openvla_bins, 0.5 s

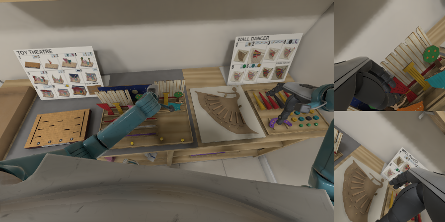R 380 -16 467, 0 51 86, 12 -86 50, 96, tips 15 -12 123, 21 106 124, 4 106 125. L -59 -62 681, -1 30 95, 7 95 -30, 13, tips 15 -33 124, 21 -61 126, 4 -61 125. Base. Head 7 60. Camera 1468, 0 -51 -86

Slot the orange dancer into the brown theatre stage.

128 128 128 128 128 128 255 128 128 128 128 128 128 128 128 128 125 135 141 128 126 124 34 128 128 128 128 128 128 128 128 128 128 128 128 128 128
